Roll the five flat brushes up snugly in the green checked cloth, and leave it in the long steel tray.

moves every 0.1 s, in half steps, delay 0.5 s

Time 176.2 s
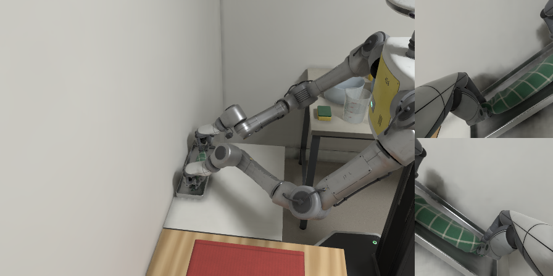C536 R482757576483598504403483517000t517541636i518555636m507549568r489547560e596712609 L473757521483598503597518483000t517461635i519445635m507452568r489453560e569715452

Rt504531487 Lt503472488
Rt504531487 Lt503472488
Rt504531487 Lt503472488
Rt504531487 Lt503472488
Rt504531487 Lt503472488
Rt504531487 Lt503472488
Rt504531487 Lt503472488
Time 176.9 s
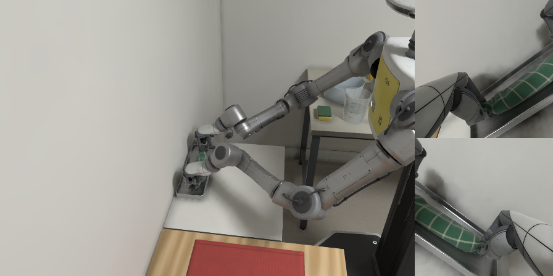C536 R482757576483598504403483517000t517541636i518555636m507549568r489547560e596712609 L473757521483598503597518483000t517461635i519445635m507452568r489453560e569715452

Rt504531487 Lt503472488
Rt504531487 Lt503472488
Rt504531487 Lt503472488
Rt504531487 Lt503472488
Rt504531487 Lt503472488
Rt504531487 Lt503472488
Rt504531487 Lt503472488
Rt504531487 Lt503472488
Rt504531487 Lt503472488
Rt504531487 Lt503472488
Rt504531487 Lt503472488
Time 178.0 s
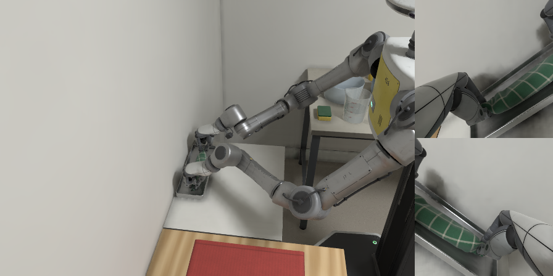C536 R482757576483598504403483517000t517541636i518555636m507549568r489547560e596712609 L473757521483598503597518483000t517461635i519445635m507452568r489453560e569715452

Rt504531487 Lt503472488
Rt504531487 Lt503472488
Rt504531487 Lt503472488
Rt503528488i504476488m500499501r500499500 Lt503475490i504523489r500501501
R502498500t500511494i501493496m500499505r500498504 L502498498t501490495i501506496m500501504r500502504
R502498502t498490498i498515500m500498508r500497508 L501498496t498509499i498484500m500502508r500501507
Rt497480499i498523500m500500507r500500508 Lt497517500i498481500m500500507r500502509
R502496502t496478500i498525500m500500503r500499506 Lt497520500i498474500m500500505r500502507
Rt498488500i499513500m500500502r500499504 L502496498t498511500i499486500
R502496502t500497500i500503500m500500502 L501496496i500494500m500500502
Rt500501500m500500504 Lm500500503
R502498502i500499500 L501498496t500499500i500501500
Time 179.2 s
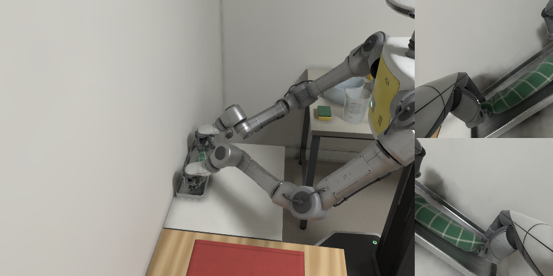C536 R482757576483598504403483517001t516538634i517562635m507547574r489544566e596712609 L472757520483598503597518483002t516464633i518438635m507453574r489455566e569715451

hold
R502496502 Lt500496500i500502500
L502496498t501492499i501507499m500500498r500500498
L501496496t501487498i501512498m500500496r500500497
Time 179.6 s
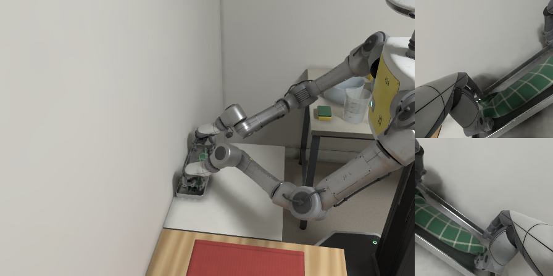C536 R482757577483598504403483517027t514521634i516580635m507547577r489543571e596712609 L472757520483598503597518483027t514479634i516420635m507453578r489457571e569715451

R502498502 Lt501491499i501508499r500500497
L502498498t500497500i500503500m500500497r500500497
L502498498t499501501i499499501m500500497r500500497
R502488502 L503488495t499502501m500500497r500500497
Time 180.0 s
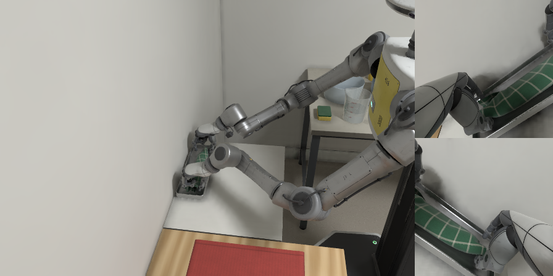C536 R482757577483598504403483517026t514522634i516580635m507547580r489543571e596712609 L472757519483598503597518483023t514476634i516421635m507453580r489457571e569715451

R505468505e493484516 L503470493r500499498
R514446507 L509448488m500500501r500499500
R529426510 L520428479r500499502
R552420511 L538422471500502500500t499504501i499497501m499500506r500501506
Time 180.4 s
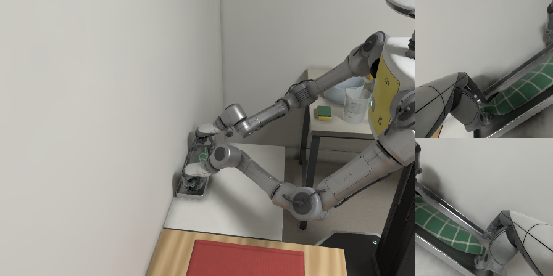C536 R483757578483598504403483517026t514522634i516580635m507547580r489543571e596712610 L472757519483598503597518483009t516467633i517430634m507453575r489457567e569715451

R576428509498502500500 L563428463t499507501i500494501r500501506e510504446
R594442505498504498500 L580440457500502498500t499508500i500492500m500500505
R599452504e548498540 L584448456500504498500t499506500i500495500
R591460504502502498500e543496537 L577458460
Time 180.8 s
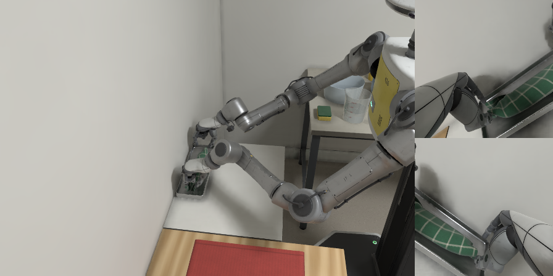C536 R484749579483598504403482517026t514522634i516580635m507547580r489543571e596710613 L473749517482598503597518483012t515469634i517429635m507453574r489456565e568715448

R573468504e533498525 L562468467
R549478501500502498500e520498516 L542478478499502496500
R522490499e505498505 L520490489
hold
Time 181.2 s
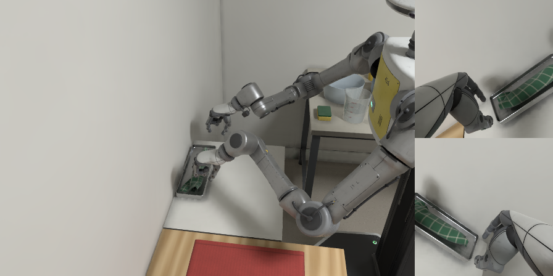C536 R501734581482598503403482519026t514522634i516580635m507547580r489543571e605709623 L487734509482598504597519482022t514476634i517422635m507453580r489457571e571717437

hold
hold
hold
hold
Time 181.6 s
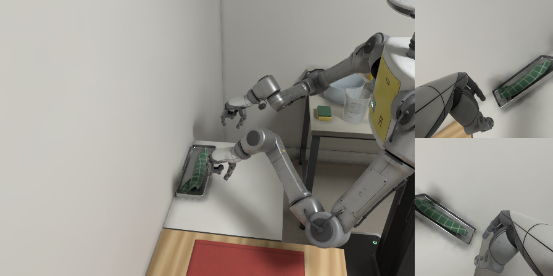C536 R515728581482598503404482520026t514522634i516580635m507547580r489543571e614708629 L499728503482598504596518480025t514478634i516420636m507453580r489457571e576719428

R504498499 L504498499
R504498499
L502498500
hold
hold
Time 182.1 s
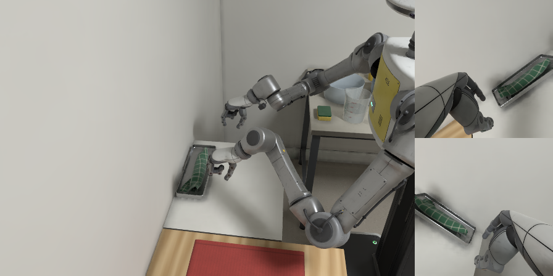C536 R515728581483598503404482520026t514522634i516580635m507547580r489543571e614708630 L499728503483599504596517480025t514478634i516420636m507453580r489457571e576719428

hold
hold
hold
hold
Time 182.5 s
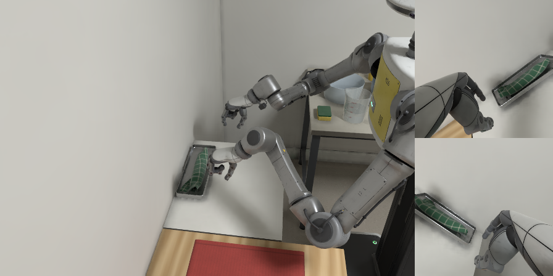C536 R515728581483598503404482520026t514522634i516580635m507547580r489543571e614708630 L499728503483599504596517480025t514478634i516420636m507453580r489457571e576719428

hold
hold
hold
hold
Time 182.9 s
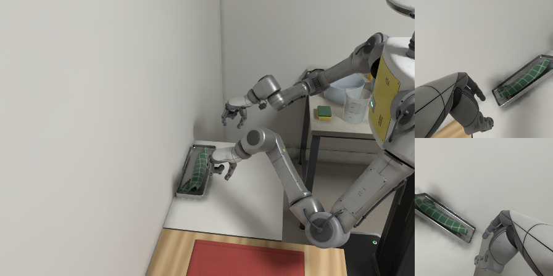C536 R515728581483598503404483520026t514522634i516580635m507547580r489543571e614708630 L499728503483599504596517480025t514478634i516420636m507453580r489457571e576719428

hold
hold
hold
hold
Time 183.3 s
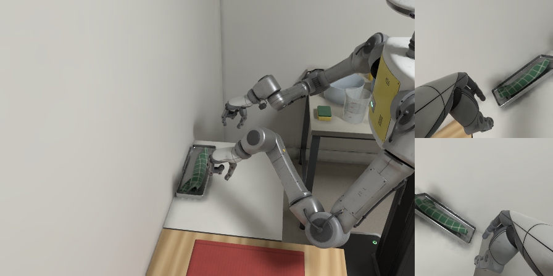C536 R515728581483598503404483520026t514522634i516580635m507547580r489543571e614708630 L499728503483599504596517480025t514478634i516420636m507453580r489457571e576719428

done
